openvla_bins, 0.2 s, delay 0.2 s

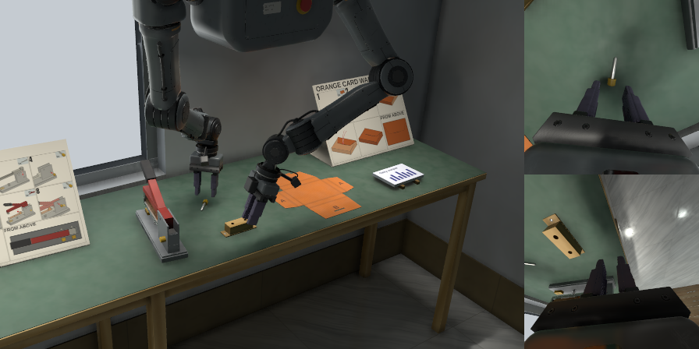R -32 118 1708, -34 89 30, 42 43 -80, 22. L -177 53 1960, -6 94 35, -98 -12 15, 42. Base. Camera 970, 4 -89 -45

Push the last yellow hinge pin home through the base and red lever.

128 128 128 128 128 128 61 128 132 130 128 128 128 114 128 128 128
